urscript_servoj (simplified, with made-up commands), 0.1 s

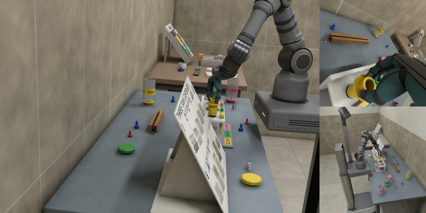R joints -18 22 31 112 -47 74 138, 377 177 166, 0 0 -100, 42 -91 0, 23, tips 12 19 104, 20 54 105, 6 56 105. Torso joints 578. Base. Camera 528 1551 539, 3 -96 -29, -100 -5 6
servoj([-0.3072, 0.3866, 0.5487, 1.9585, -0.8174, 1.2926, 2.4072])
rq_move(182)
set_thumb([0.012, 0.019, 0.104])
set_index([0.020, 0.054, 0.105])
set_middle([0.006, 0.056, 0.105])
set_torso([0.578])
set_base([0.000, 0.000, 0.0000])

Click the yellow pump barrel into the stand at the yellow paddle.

servoj([-0.2991, 0.3989, 0.5471, 1.9428, -0.8076, 1.2987, 2.3803])
rq_move(228)
set_thumb([0.015, 0.040, 0.098])
set_index([0.018, 0.043, 0.101])
set_middle([0.005, 0.045, 0.102])
